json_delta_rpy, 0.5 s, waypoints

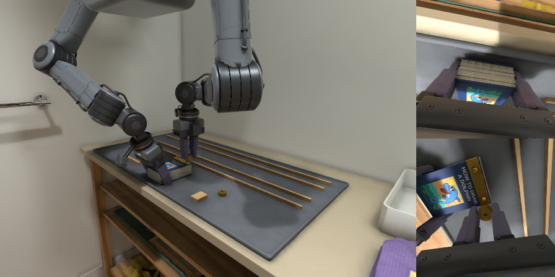R 139 -32 83, 0 0 -100, 100 -10 0, 24. L 44 11 23, 39 -1 -92, 2 100 0, 84. Base. Camera -378 -634 372, 68 68 -28, 71 -71 1

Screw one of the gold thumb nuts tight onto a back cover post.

{"right": {"position": {"x": 1.7, "y": 14.8, "z": -2.6}, "rotation": {"roll": 0.0, "pitch": 0.0, "yaw": -0.2}, "grip": 0.18}, "left": {"position": {"x": 0.0, "y": 0.1, "z": 0.0}, "rotation": {"roll": -0.1, "pitch": 0.1, "yaw": 0.0}, "grip": 0.76}, "base": {"forward": -0.2, "left": -0.4, "turn_left": 0.0}}
